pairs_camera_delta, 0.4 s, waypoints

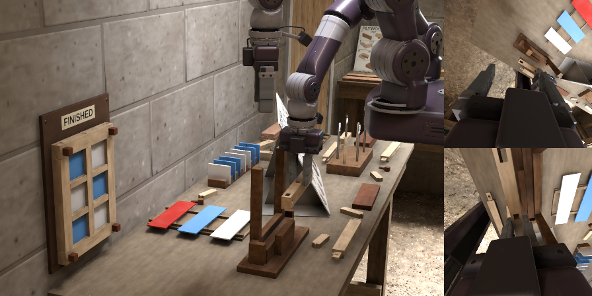R 187 74 1671, 0 96 29, -94 -10 33, 21. L 88 -99 1483, -1 96 27, -4 -27 96, 94. Base. Camera 710, 1 -96 -27

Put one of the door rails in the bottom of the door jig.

R: position x=-27 y=+61 z=+18 rotation rx=-0.3 ry=+1.3 rz=+0.9 grip=-8 | L: position x=+0 y=+0 z=+0 rotation rx=+0.1 ry=+0.0 rz=-0.1 | base forward=+0 left=+0 turn_left=+0.0
